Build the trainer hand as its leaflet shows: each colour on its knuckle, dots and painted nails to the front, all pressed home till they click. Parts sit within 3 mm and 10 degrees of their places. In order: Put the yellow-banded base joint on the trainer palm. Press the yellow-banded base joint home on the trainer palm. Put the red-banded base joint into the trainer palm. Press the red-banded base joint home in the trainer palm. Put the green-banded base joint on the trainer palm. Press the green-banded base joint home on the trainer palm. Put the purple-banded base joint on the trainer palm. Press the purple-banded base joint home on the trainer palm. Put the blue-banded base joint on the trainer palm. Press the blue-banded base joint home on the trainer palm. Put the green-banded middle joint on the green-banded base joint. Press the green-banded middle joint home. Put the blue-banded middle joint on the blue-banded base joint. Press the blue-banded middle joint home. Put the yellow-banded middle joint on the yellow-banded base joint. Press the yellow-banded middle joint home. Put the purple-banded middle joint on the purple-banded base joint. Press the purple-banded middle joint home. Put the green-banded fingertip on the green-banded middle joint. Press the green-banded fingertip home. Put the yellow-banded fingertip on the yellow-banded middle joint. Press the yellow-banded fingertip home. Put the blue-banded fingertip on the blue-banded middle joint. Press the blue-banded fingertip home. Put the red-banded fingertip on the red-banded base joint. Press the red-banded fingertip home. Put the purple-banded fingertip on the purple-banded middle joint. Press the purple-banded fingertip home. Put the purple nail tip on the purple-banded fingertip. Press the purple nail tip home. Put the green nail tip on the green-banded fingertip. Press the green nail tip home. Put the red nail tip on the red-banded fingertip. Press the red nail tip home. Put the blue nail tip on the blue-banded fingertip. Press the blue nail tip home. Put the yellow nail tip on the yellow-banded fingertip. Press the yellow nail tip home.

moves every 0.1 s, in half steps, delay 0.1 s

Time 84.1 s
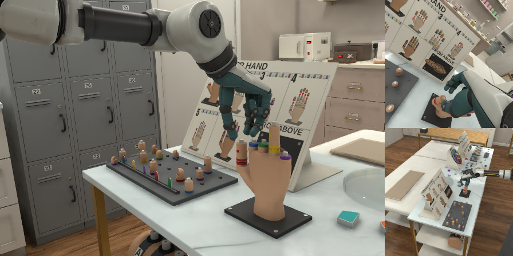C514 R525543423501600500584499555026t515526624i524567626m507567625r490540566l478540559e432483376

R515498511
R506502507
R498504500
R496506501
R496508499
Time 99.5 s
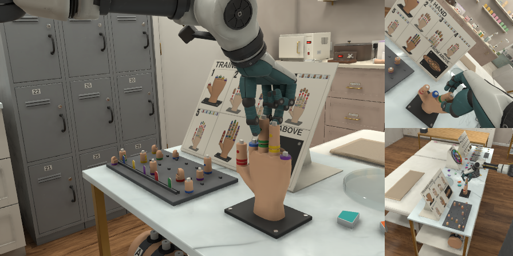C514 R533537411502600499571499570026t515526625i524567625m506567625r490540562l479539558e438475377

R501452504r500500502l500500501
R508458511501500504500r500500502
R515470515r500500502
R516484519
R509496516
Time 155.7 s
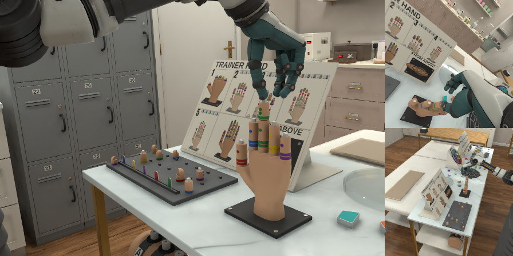C514 R537523413500600499587500550023t515528624i524567626m506566625r490540566l479539560e440490383

R498520498
Rt501498501
Rt501497501
Rt500496501
hold
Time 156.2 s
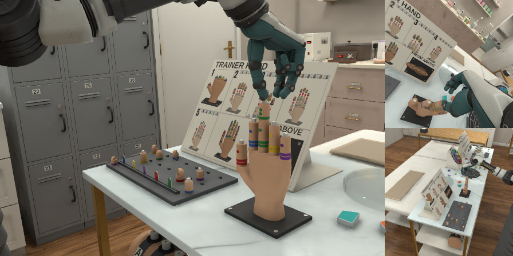C514 R537523413500600499587500550022t515529624i524567626m506566625r490540566l479539560e440490383

hold
R496520501t500496502
R494520499t500495502
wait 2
R498514502t499494501
R498506502
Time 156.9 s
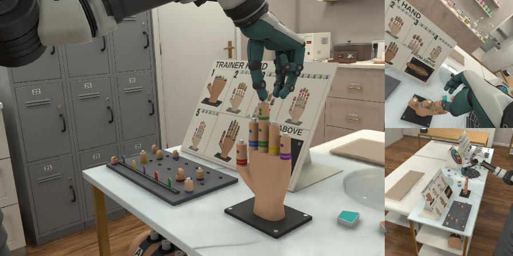C514 R537523412500600499587500550022t516529624i524567626m506566625r490540566l479539560e440490383

R498494502t499493501
R495482503
R476476513502508498500
R454476526502520498500t500501500
R433498534500532500500t500504499
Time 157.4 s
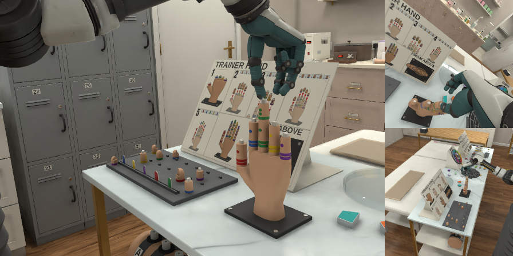C514 R537521413500600500588500548028t515523625i524567626m506566625r490540566l479539560e440490381

R428520539500540500500
R432544538500544500500
R440556535500544500500
R445564530500544500500
R449568529500544500500
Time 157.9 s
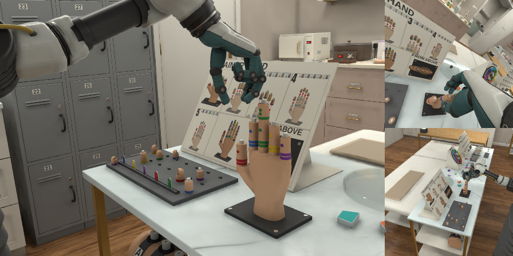C514 R521528422501600500598499518025t515527624i524567626m506566625r490540566l479539560e428503383

R451568528500544500500
R450570526498544500500
R450570526498546500500
R450572526500546500500
R453572528500544500500
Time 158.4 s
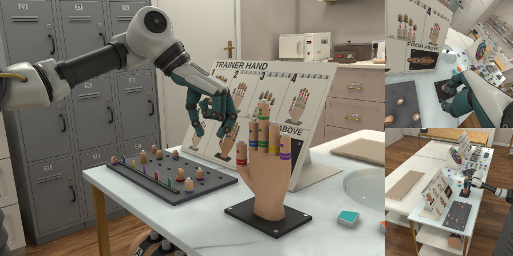C514 R509545428500600500598500480024t515527624i524567626m506566625r490540566l479539560e414515398

R454570526500542500500
R462562522500538500500
R469552517500532500500
R478540513498520500500
R483530507498512500500
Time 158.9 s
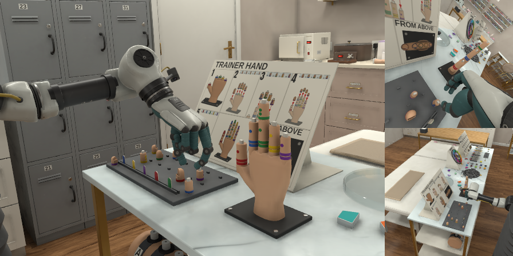C514 R499562434500600500585500448024t515527624i524567626m506566625r490540566l479539560e405519411

R491518504
hold
R498500500
R498498500
hold
hold
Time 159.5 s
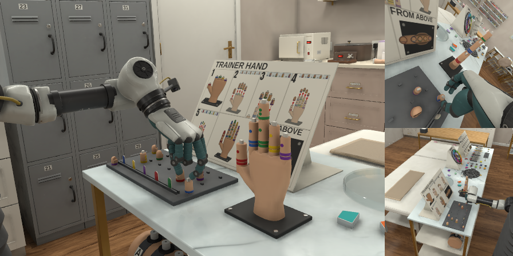C514 R497567435500600499583500444024t515527624i524567626m506566625r490540566l479539560e404519413

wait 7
R500510502502496500500
R501522504502494500500
R500530502
R498528502
R498520502500498500500
R498514502
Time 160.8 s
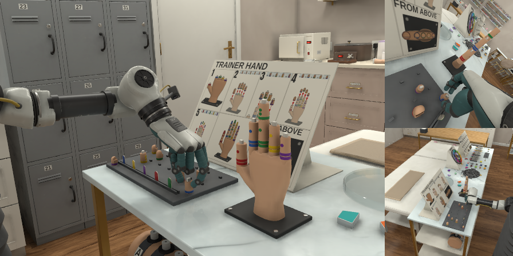C514 R498572435500600500584500446024t515527624i524567626m506566625r490540566l479539560e404519413

hold
hold
hold
Rt500505500i500494500m500495500
hold
Rt500505500i499493500m500495500
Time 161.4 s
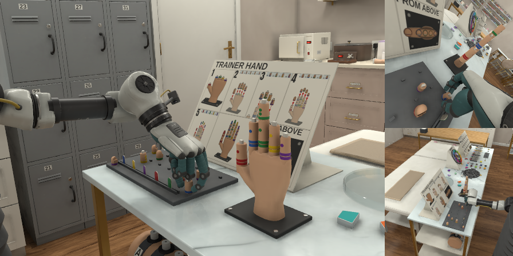C514 R498574435500600500585500447023t515528624i524566626m506565626r490540566l479539560e404519414

Rt500505500i499493500m500494500
Rt500505500i500493500
Rt500501499i500497499m500499499
Rt501507498i499497498m500497498r500500499l500500499
Rt501513495i498495497m500495497r500500497l501500497
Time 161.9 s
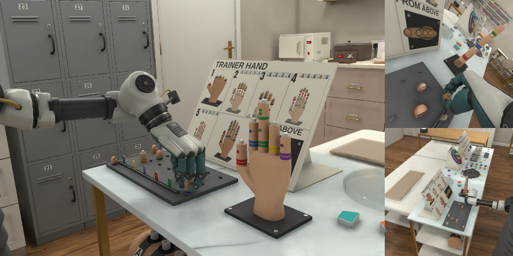C514 R498574435500600500585500447012t515532625i524557626m506559626r490540566l479539560e404519414

Rt501512496m500496498
Rr500500497l501501497
R498496500t501510497m499495498r500500497l501500497
R498490500l500500498
R498480500r500500497l500500498
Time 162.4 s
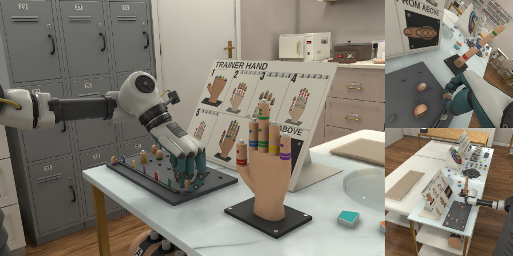C514 R498574435500600500585500447010t515533624i523558625m506560625r490540562l479540556e404519414

R498470500
R498462500r500501497l500501498
R498458500
R498456500
R498470500r500501498l500501498
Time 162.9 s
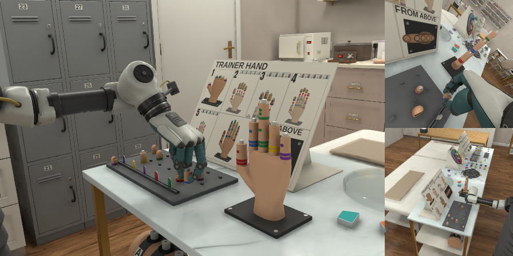C514 R498568435500600500584500446010t515533624i523558625m506559625r490540558l479540553e404519413

hold
hold
R498496502r499502499l500501500
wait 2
R505482497500492498500
R513468491500484498500
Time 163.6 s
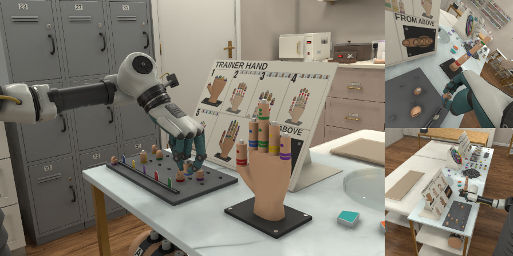C514 R498564435500600500585500447010t515533624i523558625m506559625r490543556l478542551e404519413

R523454483500468498500
R529450480500456500500
R534446477500446500500
R538444476500442498500
R540442474500440498500
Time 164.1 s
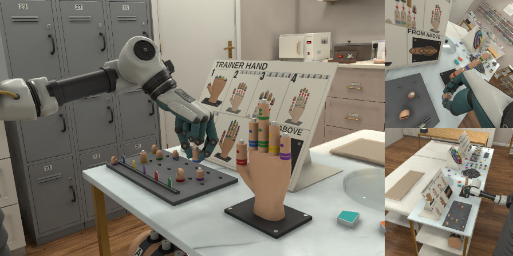C514 R504555431500600500596500472010t515533624i523558625m506559625r490543556l478542551e408518403

R540440474500438498500
R540440474500438498500t501511497i499494498m500494498
R540442474500438498500t501513496i499493498m500493497
R540442474502438498500t501514496
R542442473502440500500
